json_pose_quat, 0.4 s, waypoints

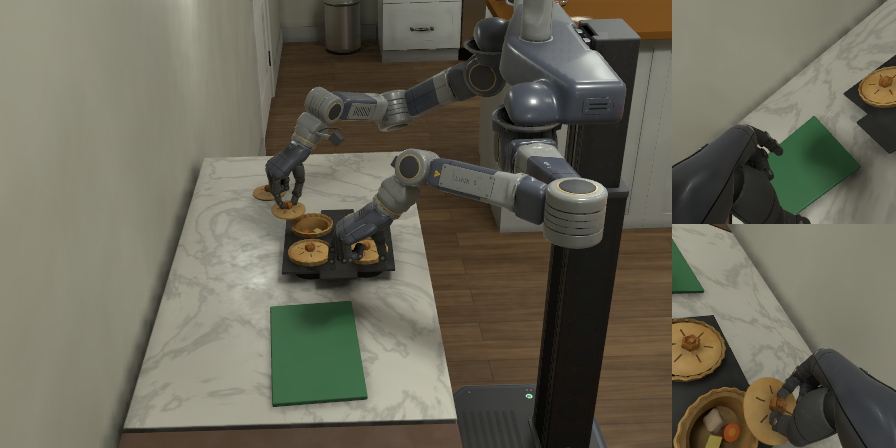R 559 -56 102, 1 0 -100, 86 52 1, 6, tips 14 31 124, 16 61 126, 7 44 67, -10 41 59, -22 41 54. L 403 297 152, 0 0 -100, -100 -1 0, 55, tips 15 1 125, 15 -94 125, 6 -43 74, -10 -40 66, -21 -39 59. Base. Camera 408 1669 1021, 2 -87 -49, -100 -1 -3
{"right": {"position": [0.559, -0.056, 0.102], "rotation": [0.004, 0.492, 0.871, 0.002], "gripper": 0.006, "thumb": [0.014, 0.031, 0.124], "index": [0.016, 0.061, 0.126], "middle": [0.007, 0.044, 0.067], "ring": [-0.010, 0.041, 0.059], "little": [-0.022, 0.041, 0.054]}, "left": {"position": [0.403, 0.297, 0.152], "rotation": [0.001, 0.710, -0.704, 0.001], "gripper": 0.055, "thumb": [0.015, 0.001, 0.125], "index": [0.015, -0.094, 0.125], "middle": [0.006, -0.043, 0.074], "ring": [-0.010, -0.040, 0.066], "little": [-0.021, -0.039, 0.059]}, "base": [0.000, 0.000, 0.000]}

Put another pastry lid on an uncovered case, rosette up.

{"right": {"position": [0.509, -0.045, 0.088], "rotation": [0.000, 0.496, 0.868, -0.001], "gripper": 0.000, "thumb": [0.016, 0.038, 0.122], "index": [0.017, 0.054, 0.124], "ring": [-0.010, 0.042, 0.059], "little": [-0.021, 0.041, 0.054]}, "left": {"thumb": [0.015, 0.001, 0.124]}}
